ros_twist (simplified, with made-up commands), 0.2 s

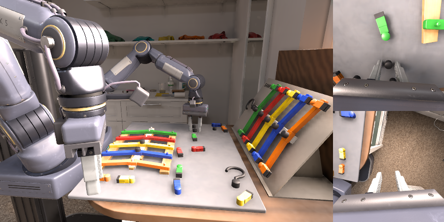R 381 -428 984, 0 0 -100, 34 -94 0, 34. L 568 186 847, 0 0 -100, -97 26 0, 32. Base. Camera 544 -708 1190, -12 95 -27, 99 12 -2

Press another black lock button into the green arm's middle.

right_twist: {linear: {x: 0.000, y: 0.000, z: 0.000}, angular: {x: 0.00, y: 0.00, z: 0.00}}
right_gripper: {position: 0.034}
left_twist: {linear: {x: 0.000, y: 0.000, z: 0.000}, angular: {x: 0.00, y: 0.00, z: 0.00}}
left_gripper: {position: 0.000}
cmd_vel: {linear: {x: 0.000, y: 0.000}, angular: {z: 0.00}}
